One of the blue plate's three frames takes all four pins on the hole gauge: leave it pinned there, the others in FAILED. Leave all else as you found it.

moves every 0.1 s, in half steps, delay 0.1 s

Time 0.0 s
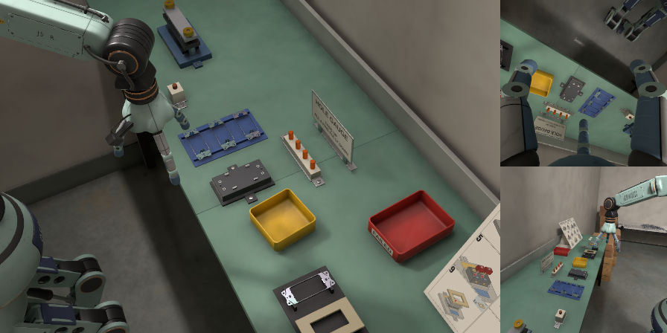C549 R438706444499600500455500589142t500418647i571541647m429541647e355619453

hold
B501499500
B502496500
B504491500
B506486500
B509481500
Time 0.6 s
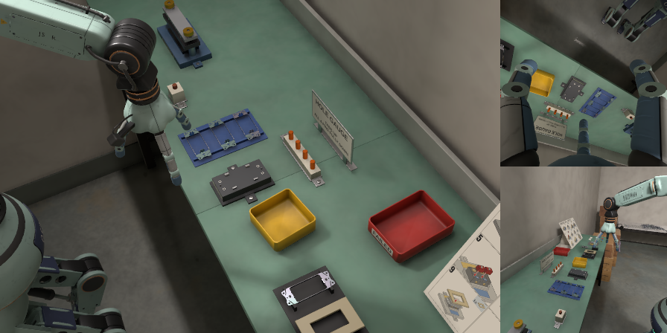C549 R439706443499600500455500589142t500418647i571541647m429541647e356619452

B511478500
B512474500
B513471500
B515468500
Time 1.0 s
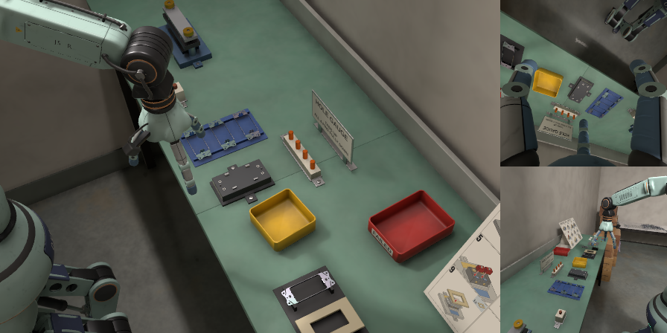C549 R447706436499600500455500589142t500418647i571541647m429541647e364619445

B516467500
B517465500
B518463500
B518461500
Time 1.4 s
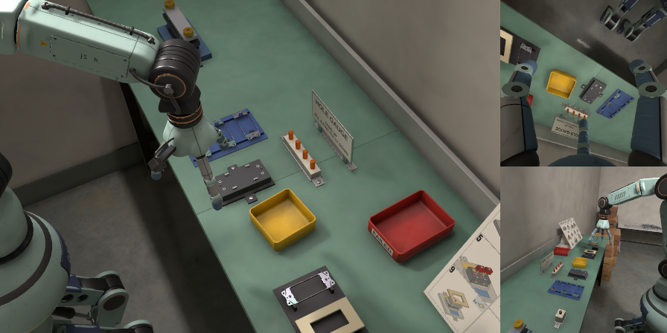C549 R460706427499600500455500589142t500418647i571541647m429541647e377619436

B518461500
B518463500
B517464500
B516466500
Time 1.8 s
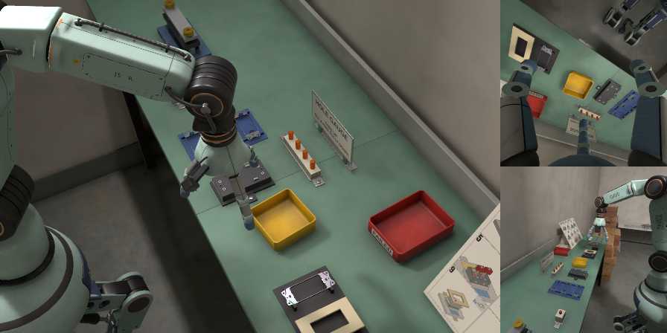C549 R475706415499600500455499589142t500418647i571541647m429541647e392619424

B515467500
B514470500
B513473500
B512476500
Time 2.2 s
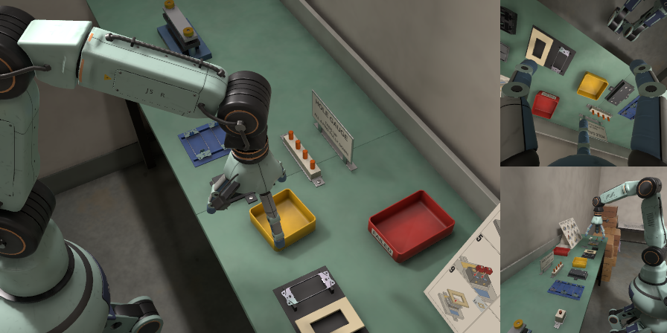C549 R487706405499600500455499589142t500418647i571541647m429541647e404619414

B510480500
B507484500
B505489500
B503494500
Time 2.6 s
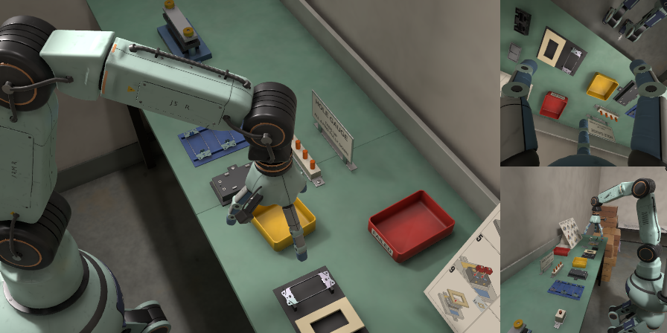C549 R495706399499600500455499589142t500418647i571541647m429541647e412619408

hold
hold
hold
hold
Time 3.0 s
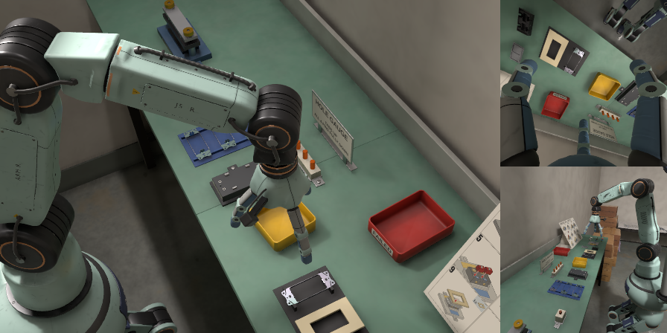C549 R496706398499600500455499589142t500418647i571541647m429541647e413619407

hold
R498506518500502500500t500507500i494497500m506497500
R495512541500506500500t500512500i490494500m510494500
R491522572502510498500t500511500i490494500m510494500
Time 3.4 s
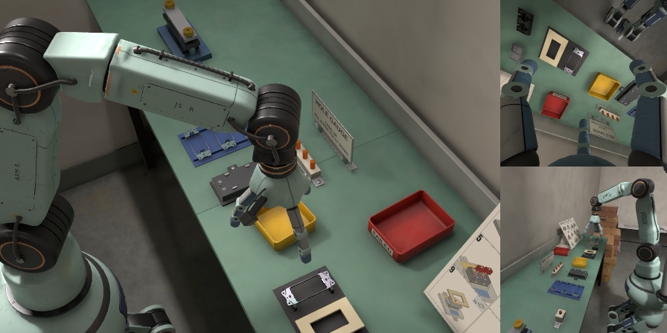C549 R496707400499600500455499589142t500420647i569540647m431540647e413619408

R488530596502512498500t500509499i491495499m509495499
R483534611502514498500t500506500i491495500m509495500
R484536615504516498500t500505500i490495500m510495500
R486536615504516498500t500505500i491495500m509495500
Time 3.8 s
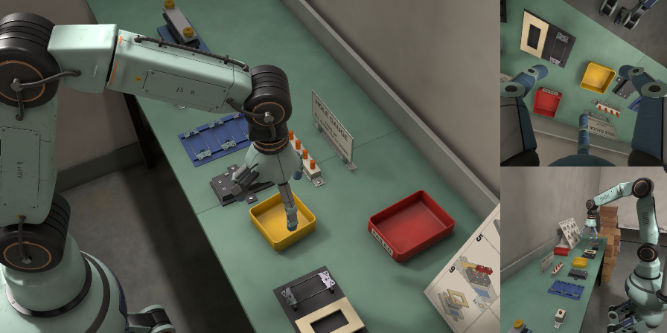C549 R493713419500600500463500593114t500434647i556532647m444532647e412619411

R486536615504516498500t500507500i496498500m504498500
R484536617504516498500t500508500i497498500m503498500
R484536615504514498500t500501500
R486536615504514498500t500504500i487492499m513492499
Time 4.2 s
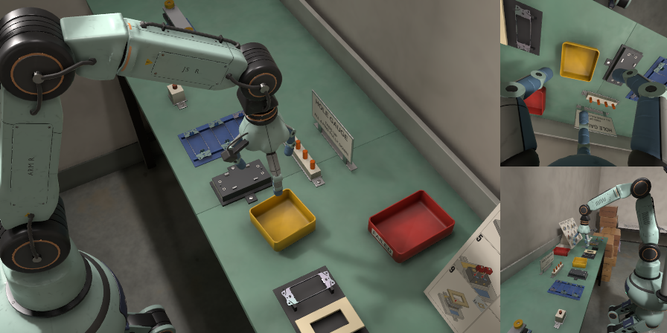C549 R490721444503600501475500597097t500442647i548528647m452528647e414620415

R486536613506516497500t500502500i499499500m501499500
R486536615506516497500i499499500m501499500
R484534615504514498500t500502500i505503500m495503500
R484536619504516498500
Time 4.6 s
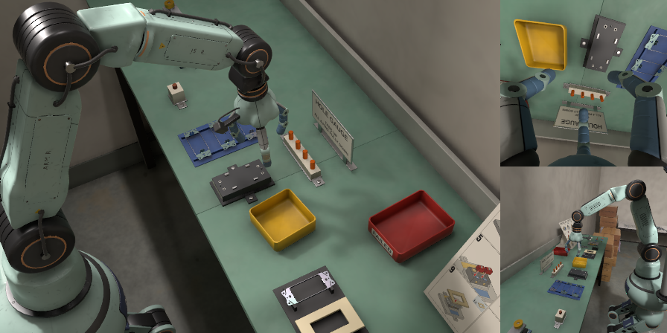C549 R487728468505600502486498599088t500445647i543525647m457525647e420624424

R486536615504516498500
R486536615504516498500
R484536615504514498500
R486536613504514500500
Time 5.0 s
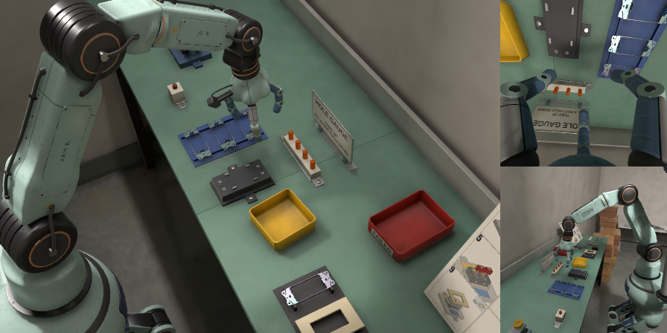C549 R483736493507600503498497600091t500446647i546527647m454527647e425631437

R487538604504514498500
R488552584504512498500
R491564561504508500500
R498562532502504500500
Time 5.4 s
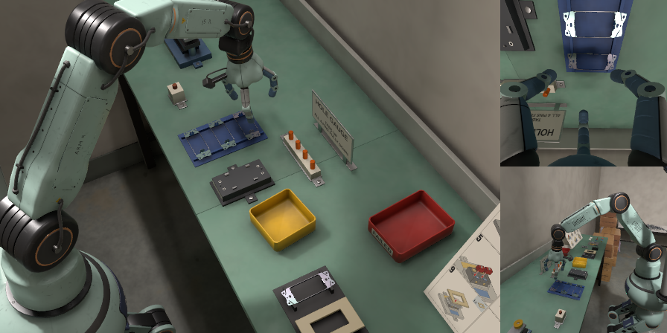C549 R480745515509600503508496600091t500446647i546527647m454527647e429642451

R501548510
R500528500
hold
hold
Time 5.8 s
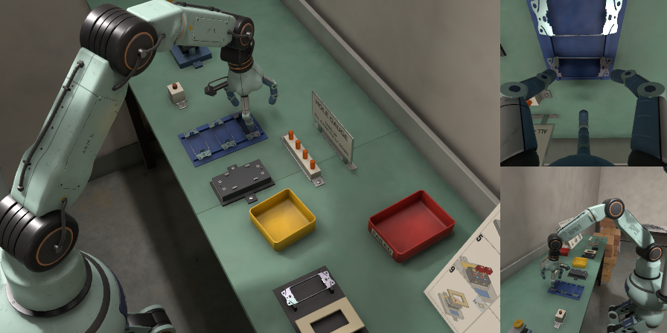C549 R479756520509600504510495599091t500446647i546527647m454527647e431648456

hold
R503506494
R503514490
R503520492
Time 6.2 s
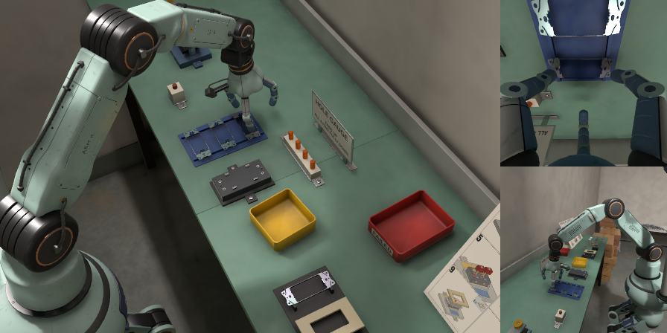C549 R480757519509600504510495599091t500446647i546527647m454527647e431648456

R502522496t500505500i496497500m504497500
R500514500
Rt500505500i496497500m504498500
R500500500t500502500i497499500m503499500
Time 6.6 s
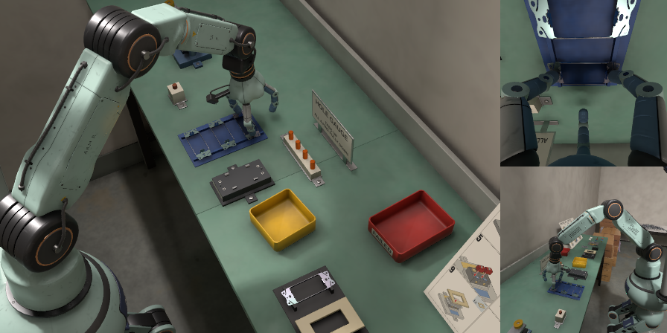C549 R480760518509600504510495599083t500451647i543524647m457524647e432649457

Rt500502500i496498500m503498500
Rt500503500m503498500
R500498500
R500482500t500503500i498497500m502499500
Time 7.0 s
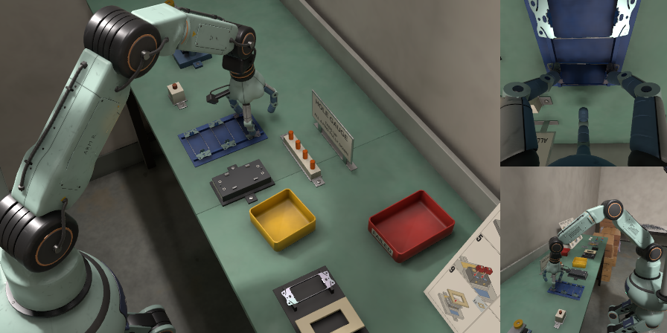C549 R480760518509600504510495599078t500452647i541524647m460523647e432649457

R500464498
R497454490502508500500
R495456478500518500500
R497472462500532500500t500501500i499498500m499501500
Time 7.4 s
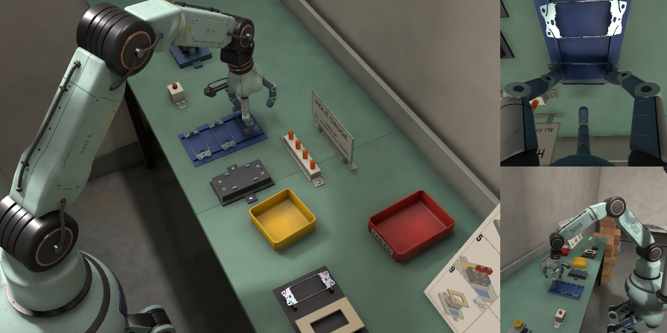C549 R480753517509599504514494599077t500452647i541524647m461522647e431646454

R496490450500542500500
R494500438500550500500
R494502432500556500500
R493502428500560502500
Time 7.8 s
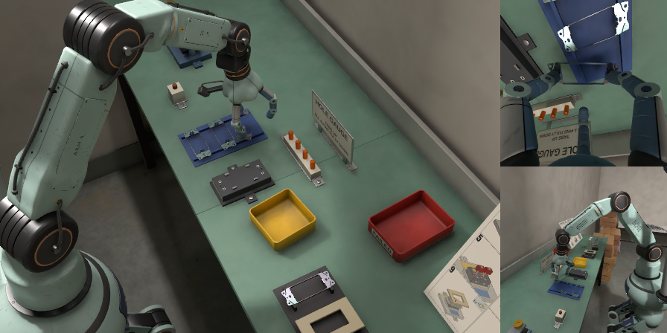C549 R479750505511599501545494589078t500452647i541524647m461523647e428639448

R493500428500560502500t500502500i498497500m501499500
R495500428498558500500
R493502428498558500500
R493502428500560502500
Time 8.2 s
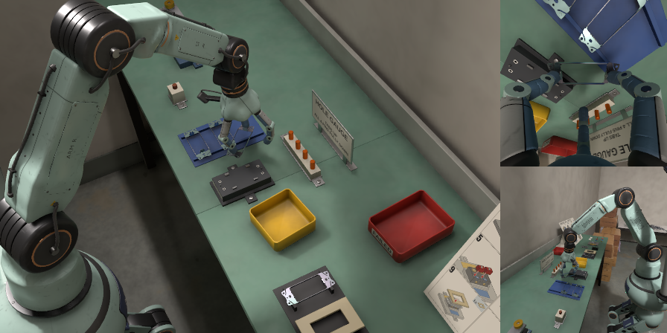C549 R477750489510599496579494561078t500452647i541524647m461522647e426634441

R493500428500560502500
R495500428498560500500i499498500m499501500
R495500430498558500500
R494502438500550500500
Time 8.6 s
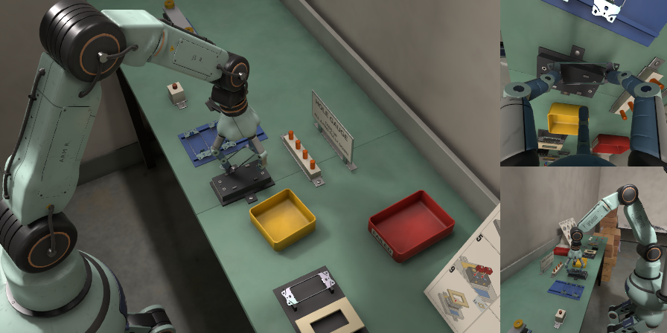C549 R476751473507599492598495520078t500452647i542524647m461522647e425630434

R496502448500542500500t500501499
R498510468498526500500t500502499i498498499
R498516484498514500500i497497500m501499500
R500514496t500503500
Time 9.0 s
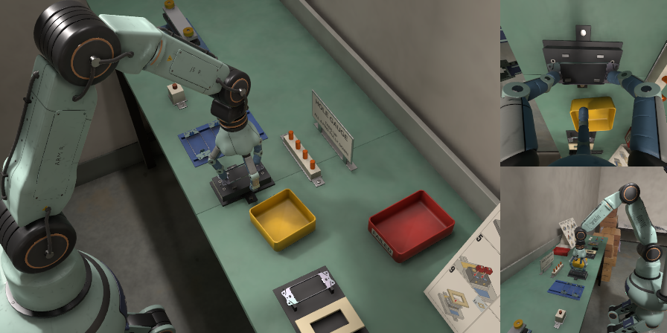C549 R475752464505599491600495494078t500452646i541524647m461523647e424628430

Ri497497500
R500500500
Rt500502500i498498499
R500500500m499501500
R498502502t500501500i499498500
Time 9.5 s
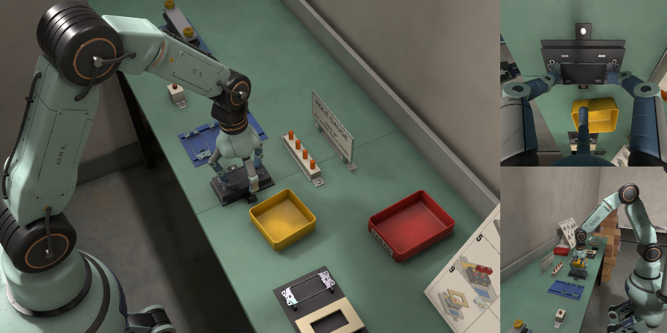C549 R475753463505599490600495492077t500452647i541524647m461522647e425629430

R498506504500498498500
R498508502
R500510500t500502500i497497500m501499500
R500512500t500503500
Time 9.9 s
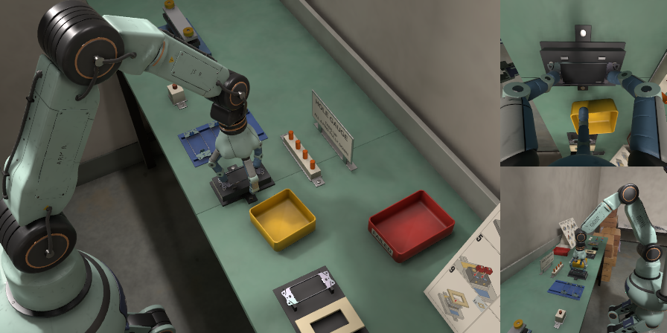C549 R475754464506599490600494493078t500452647i542524647m461523647e425629431

R500510500m502499500
R500506500m501500500
hold
Rt500502500i498498500m499500500
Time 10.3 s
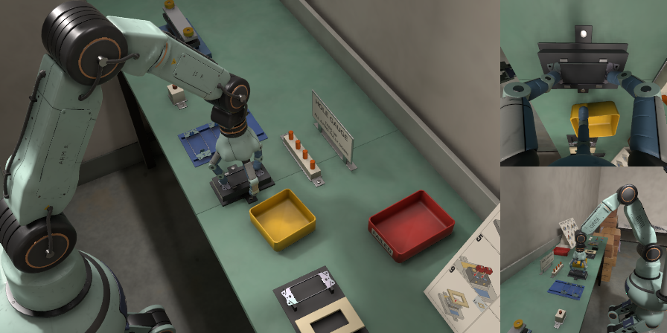C549 R475756464505599490600494493077t500452647i541524647m462522647e426630432

hold
Rt500501500i499499500
Ri500499500
Rt500499500i501500500m500501500
Rt500497500i503501500m498502500
Rt500495500i504502500m496503500
hold
Rt500499500i501501500m495503500
hold
